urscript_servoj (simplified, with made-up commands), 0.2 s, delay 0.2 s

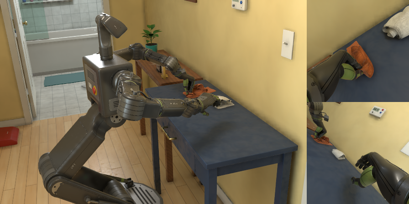R joints 73 115 -92 132 23 9 58, 377 -347 243, 57 28 -77, 69 34 64, 38, tips 15 20 124, 21 73 126, 4 73 125, -13 74 122, -28 76 109. L joints 89 30 -95 106 49 -79 84, 523 72 161, 2 0 -100, -100 -4 -2, 0, tips 16 -37 125, 22 -51 126, 3 -50 124, -12 -47 121, -28 -49 109. Torso joints 291. Base. Camera -475 -1584 896, 39 84 -38, 90 -44 -5
right: servoj([1.2701, 2.0028, -1.6125, 2.3004, 0.4035, 0.1585, 1.0074])
right: rq_move(154)
right: set_thumb([0.015, 0.020, 0.124])
right: set_index([0.021, 0.073, 0.126])
right: set_middle([0.004, 0.073, 0.125])
right: set_ring([-0.013, 0.074, 0.122])
right: set_little([-0.028, 0.076, 0.109])
left: servoj([1.5496, 0.5297, -1.6580, 1.8514, 0.8621, -1.3711, 1.4708])
left: rq_move(255)
left: set_thumb([0.016, -0.037, 0.125])
left: set_index([0.022, -0.051, 0.126])
left: set_middle([0.003, -0.050, 0.124])
left: set_ring([-0.012, -0.047, 0.121])
left: set_little([-0.028, -0.049, 0.109])
set_torso([0.291])
set_base([0.000, 0.000, 0.0000])

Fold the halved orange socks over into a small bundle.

right: set_thumb([0.015, 0.020, 0.125])
right: set_middle([0.004, 0.074, 0.125])
right: set_ring([-0.013, 0.075, 0.122])
left: servoj([1.5751, 0.5307, -1.6345, 1.8448, 0.8975, -1.3888, 1.4440])
left: set_thumb([0.022, -0.085, 0.097])
left: set_index([0.018, -0.024, 0.111])
left: set_middle([0.005, -0.039, 0.118])
left: set_little([-0.028, -0.050, 0.109])
set_base([0.000, 0.000, 0.0002])
